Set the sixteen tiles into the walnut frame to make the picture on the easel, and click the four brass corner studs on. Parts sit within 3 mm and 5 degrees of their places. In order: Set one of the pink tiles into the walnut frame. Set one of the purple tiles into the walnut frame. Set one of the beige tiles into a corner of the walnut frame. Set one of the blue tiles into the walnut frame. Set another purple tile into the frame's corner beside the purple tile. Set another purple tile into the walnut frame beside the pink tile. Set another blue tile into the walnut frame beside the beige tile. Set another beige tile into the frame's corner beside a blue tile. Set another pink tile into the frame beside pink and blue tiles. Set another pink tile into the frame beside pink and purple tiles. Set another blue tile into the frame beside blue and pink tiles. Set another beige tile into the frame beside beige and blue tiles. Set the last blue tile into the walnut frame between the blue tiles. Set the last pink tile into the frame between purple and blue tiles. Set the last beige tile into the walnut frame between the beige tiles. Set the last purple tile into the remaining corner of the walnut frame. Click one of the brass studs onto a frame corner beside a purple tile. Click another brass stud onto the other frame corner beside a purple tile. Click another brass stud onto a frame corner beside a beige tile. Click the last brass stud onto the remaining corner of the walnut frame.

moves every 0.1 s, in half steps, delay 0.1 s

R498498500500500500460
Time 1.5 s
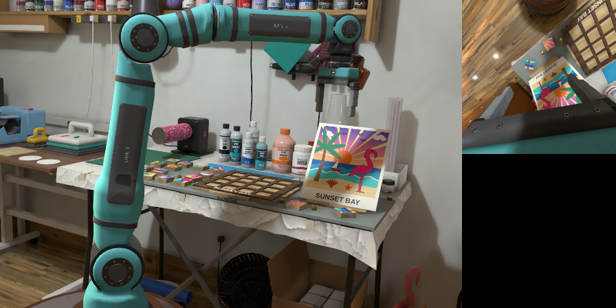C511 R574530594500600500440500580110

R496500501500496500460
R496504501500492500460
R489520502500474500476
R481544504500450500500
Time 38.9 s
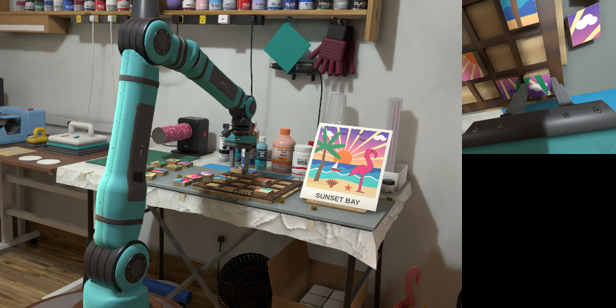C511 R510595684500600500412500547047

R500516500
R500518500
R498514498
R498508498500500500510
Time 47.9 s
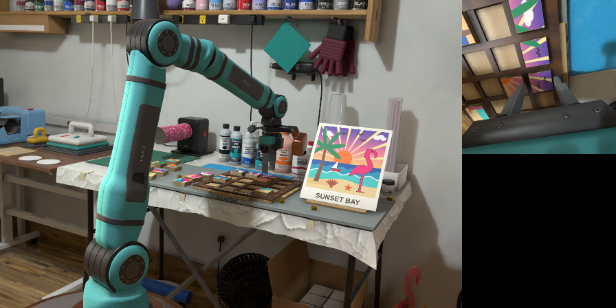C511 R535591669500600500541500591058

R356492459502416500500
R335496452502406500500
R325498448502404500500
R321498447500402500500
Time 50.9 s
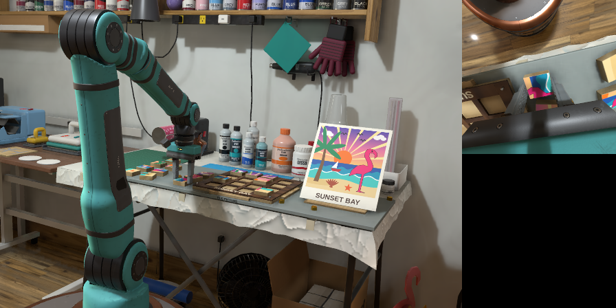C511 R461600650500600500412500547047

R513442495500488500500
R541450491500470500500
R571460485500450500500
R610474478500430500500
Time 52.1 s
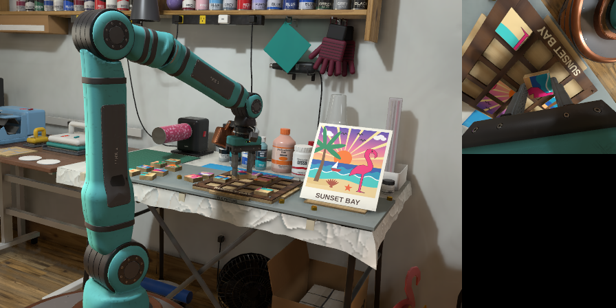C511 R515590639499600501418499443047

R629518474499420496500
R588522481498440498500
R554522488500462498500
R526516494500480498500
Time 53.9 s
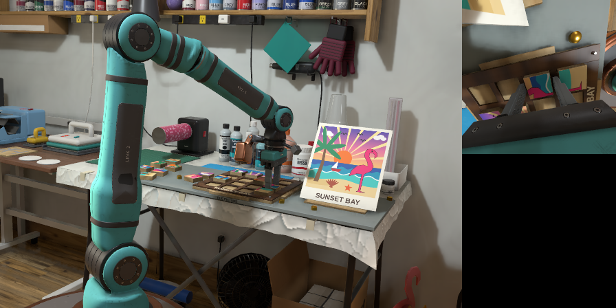C511 R537599635500600500453500412052

hold
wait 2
R498480498
R498462498
R494450499
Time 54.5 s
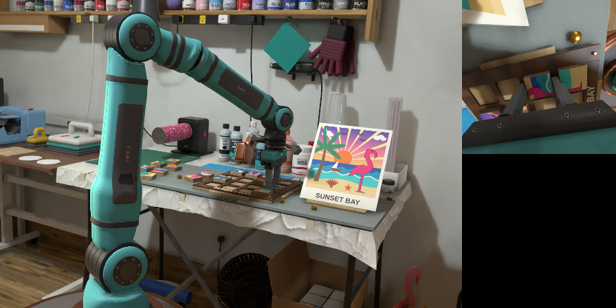C511 R537598635500600500453500412052

R485450503500498500506
R461462510500496500500
R432474517500492500500
R396488525500490500500
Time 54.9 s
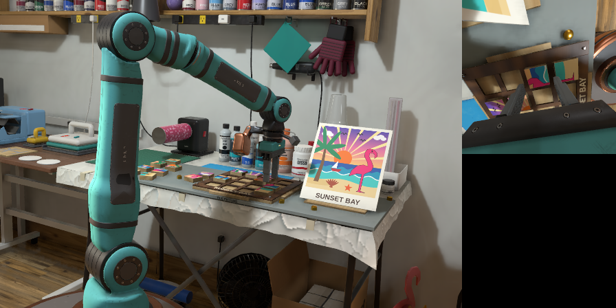C511 R534591636500600500454500411058

R369492534500488500500
R349496539500486500500
R341498542500486500500
R334500542500486500500
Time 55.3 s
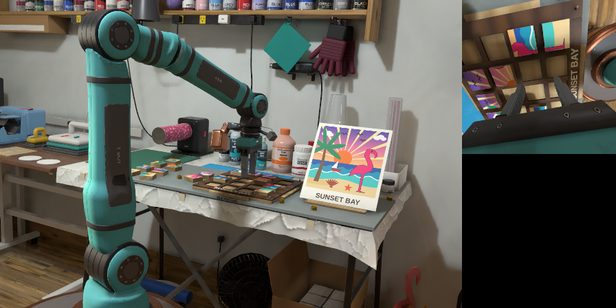C511 R513590641500600500460500408058

R334498542502486502500
R332498542502486502500
R332498542502486502500
R332498542502486502500
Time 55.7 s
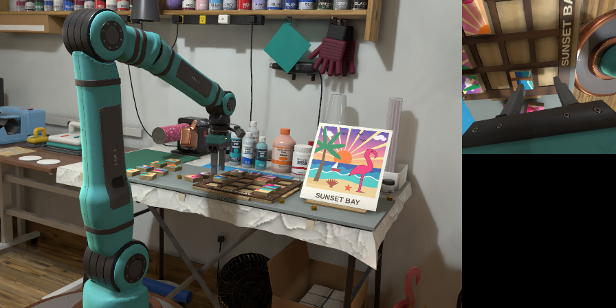C511 R488590649501600500467500406058

R332498542502486502500
R332498542502486502500
R332498542502486502500
R335500540500486502500
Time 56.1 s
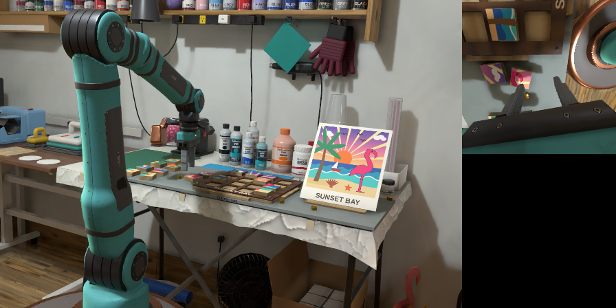C511 R462590656501600500474500403058

R341504540500486502500
R359512535500486502500
R382520531502488502500
R417522520502492502500
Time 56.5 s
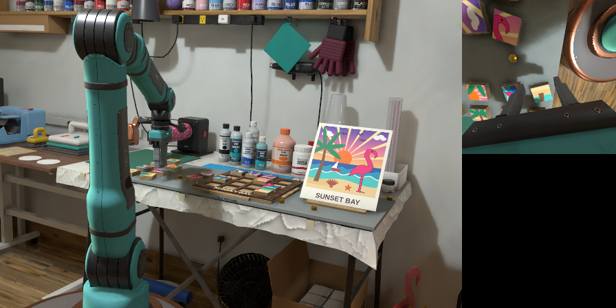C511 R438591662501600499482500402058

R448522513502494502500
R472516504
R487512501
hold
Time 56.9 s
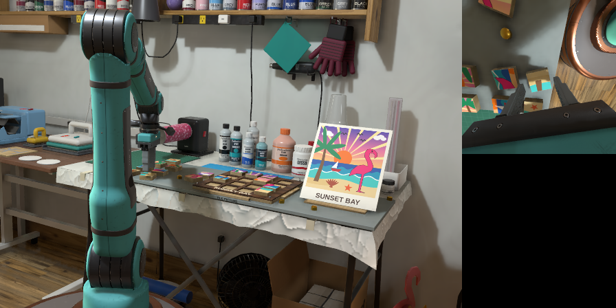C511 R429595665500600500485500401058

hold
hold
R500500498
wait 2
R498510498
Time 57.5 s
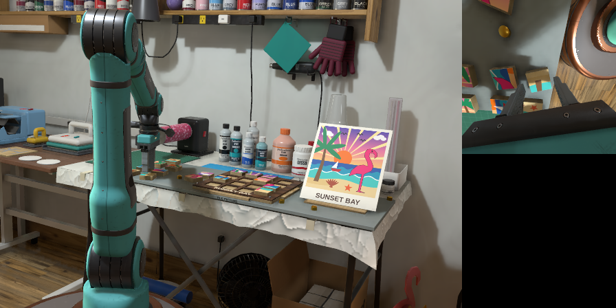C511 R429596665500600500485500401058

R498522498
R498530498
R498528498
R498520498
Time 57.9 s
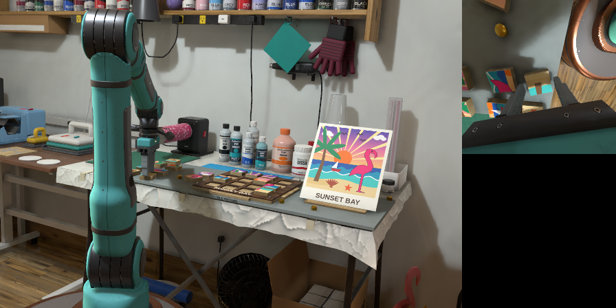C511 R429599665500600500485500401058

R498510498500500500480
hold
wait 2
R500498498
R500482498
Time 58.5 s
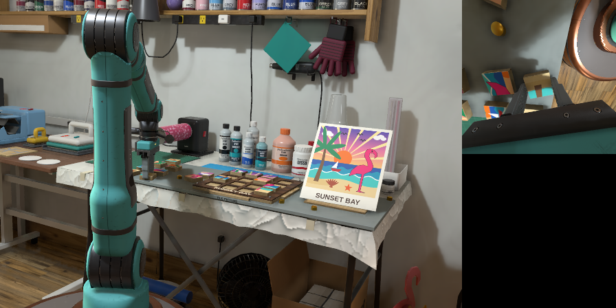C511 R429601665500600500485500401047

R500464498
R503448497500506500500
R512442494500514500500
R532448487500536500500
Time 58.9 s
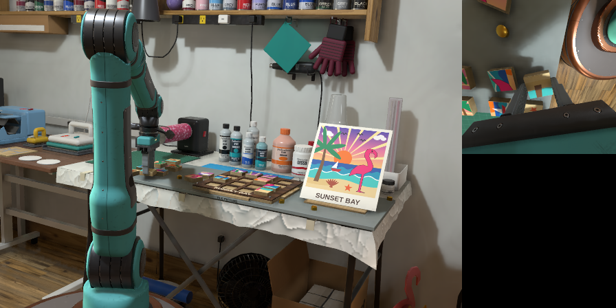C511 R429596665500600500484500401047

R556460478500560500500
R588474467500586500500
R612486458500604498500
R630494452500614498500
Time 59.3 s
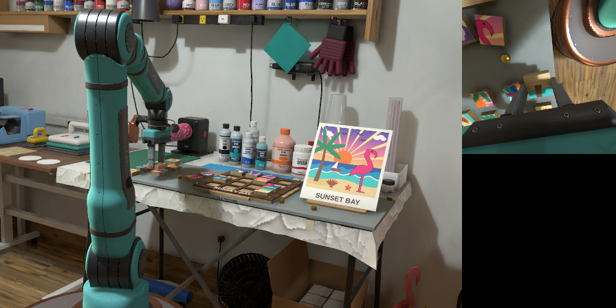C511 R438590661499600500452499412047

R637496449500618498500
R641498448500620498500
R642498446498620498500
R642502446498620498500
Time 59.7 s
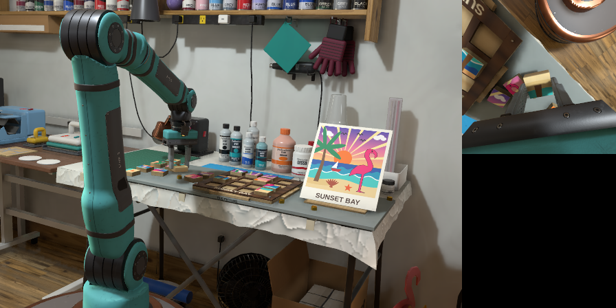C511 R460590654499600500409499459047

R637504449498618498500
R621512454498610498500
R601518462498596498500
R570522471498570498500
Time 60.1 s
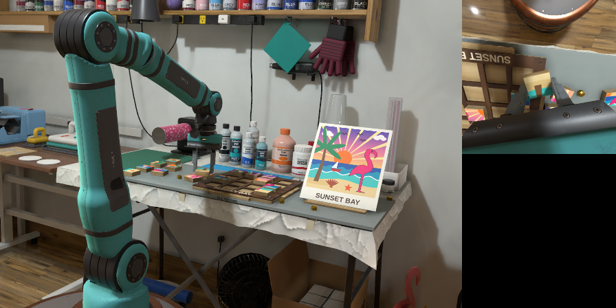C511 R481591646499600500402499522047

R543522483498546498500
R521518490
R507514495
hold
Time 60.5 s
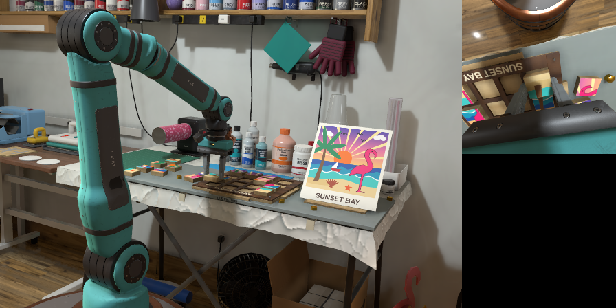C511 R488594643499600500411500546047

hold
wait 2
R500504500
R500510500
R498516500
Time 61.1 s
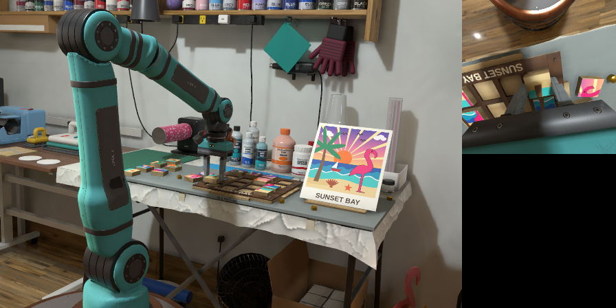C511 R488595643500600500412500547047

R498518500
R498516498
R498510498500500500510
R498504498500500500505
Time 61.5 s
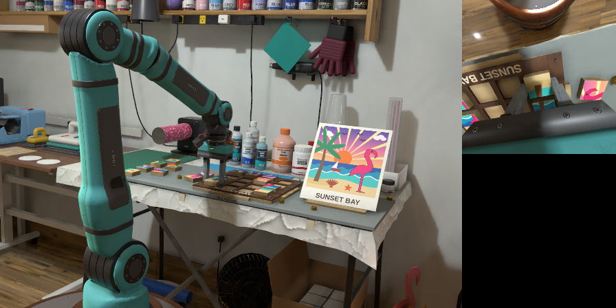C511 R488598643500600500411500547047

hold
hold
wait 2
R500482500
R500464500
